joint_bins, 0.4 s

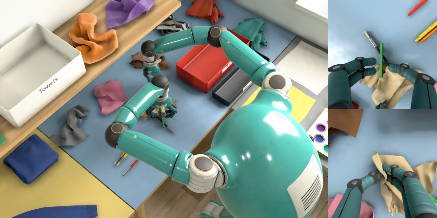R joints 122 41 -102 62 -69 73 43, 632 -111 31, -3 1 -100, -100 1 3, 0, tips 0 -5 143, 12 6 145, -12 6 145. L joints 116 44 -81 104 -88 83 132, 465 18 59, 1 0 -100, 68 73 0, 23, tips 0 21 129, 12 -20 130, -12 -20 130. Torso joints 360. Base. Camera -264 768 1614, 39 -41 -82, -76 -65 -4

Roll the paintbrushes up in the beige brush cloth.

128 128 128 128 128 128 128 0 128 128 128 128 128 128 128 128 128 121 126 124 128 120 122 132 48 128 128 128 128 128 128 128 128 128 128 128 128 128
